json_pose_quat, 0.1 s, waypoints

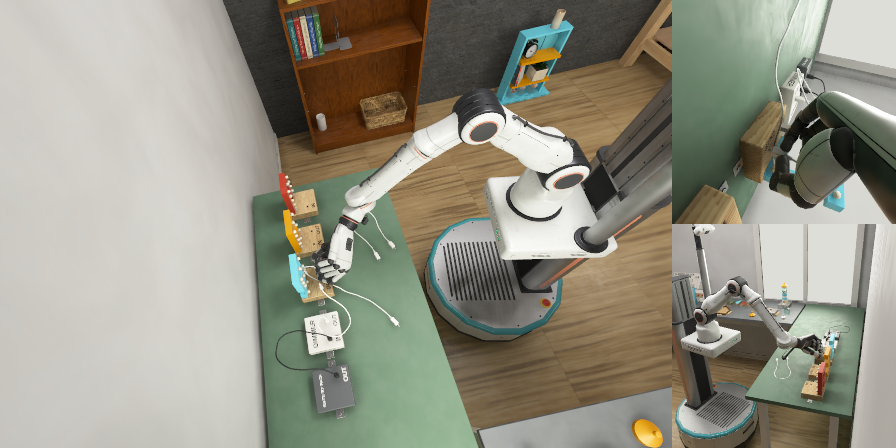R 802 220 840, 84 24 -48, -30 95 -4, 0, tips 26 51 154, 27 79 157, 9 64 89, -14 61 79, -31 59 72. Base. Camera 600 609 1818, 12 -50 -86, -99 -2 -12
{"arm": {"position": [0.802, 0.220, 0.840], "rotation": [0.506, -0.141, 0.849, 0.059], "gripper": 0.000, "thumb": [0.026, 0.051, 0.154], "index": [0.027, 0.079, 0.157], "middle": [0.009, 0.064, 0.089], "ring": [-0.014, 0.061, 0.079], "little": [-0.031, 0.059, 0.072]}, "base": [0.000, 0.000, 0.000]}

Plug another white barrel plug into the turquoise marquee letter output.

{"arm": {"position": [0.801, 0.219, 0.827], "rotation": [0.504, -0.141, 0.850, 0.059], "gripper": 0.001, "thumb": [0.027, 0.073, 0.143], "index": [0.030, 0.059, 0.145], "little": [-0.030, 0.058, 0.073]}}
